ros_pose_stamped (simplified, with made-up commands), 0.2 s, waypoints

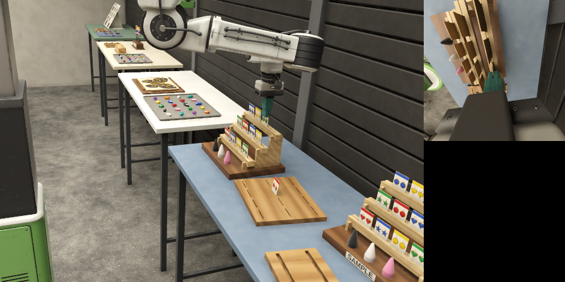R 777 222 197, 0 0 -100, 100 0 0, 1. Base. Camera 50 -1043 671, 35 86 -38, 93 -36 5
pose: {position: {x: 0.7766, y: 0.2217, z: 0.1966}, orientation: {x: -0.708, y: -0.706, z: 0.000, w: 0.003}}
gripper: {position: 0.0008}
base: {forward: 0.0000, left: 0.0000, turn_left: 0.000}

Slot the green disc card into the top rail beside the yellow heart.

pose: {position: {x: 0.7767, y: 0.2210, z: 0.1965}, orientation: {x: -0.708, y: -0.706, z: -0.001, w: 0.003}}
gripper: {position: 0.0138}
base: {forward: 0.0001, left: 0.0000, turn_left: 0.000}
